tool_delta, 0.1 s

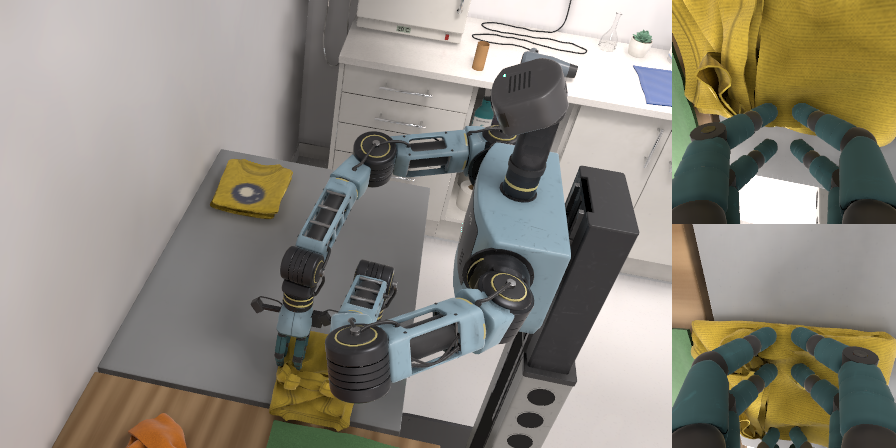R 17 1114 895, -3 98 -20, 17 20 96, 11, tips 19 -14 131, 19 14 131, -19 14 131, -19 -14 131. L 150 1113 871, -4 98 -20, 17 21 96, 11, tips 19 14 131, 19 -13 131, -19 -14 131, -19 14 131. Base. Camera 1152, 6 64 76, 100 -10 0

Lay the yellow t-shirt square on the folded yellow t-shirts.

R501498491500500500502t500500500i500500500m500501500r500499500 L499498492500500500502t500500500i500498500m500500500r500500500 B500500500
